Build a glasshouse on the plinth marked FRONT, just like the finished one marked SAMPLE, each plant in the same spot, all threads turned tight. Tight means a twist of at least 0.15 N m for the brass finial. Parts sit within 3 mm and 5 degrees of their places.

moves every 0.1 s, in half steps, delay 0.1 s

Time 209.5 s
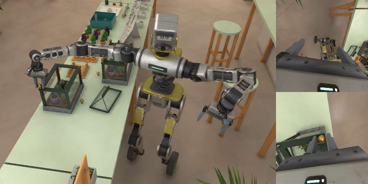C542 R355783578498599487401500516033e420736617 L591738459476597510412474540110e644705510

R499502502515500497500
hold
hold
R500500500500500500482
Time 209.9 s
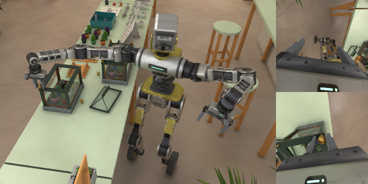C542 R354783578500600500401500516033e419736610 L591738459476597510412474540110e644705510

hold
hold
hold
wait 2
R500500500500546500500
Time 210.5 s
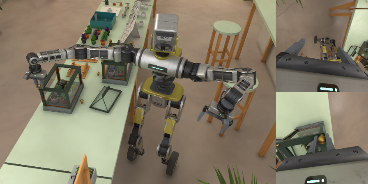C542 R354783578500600500401500516023e419736610 L591738459476597510412474540110e644705510

R500500500500592500500
R500500500500608500500
R500500500500610500500
R500500500500610500500
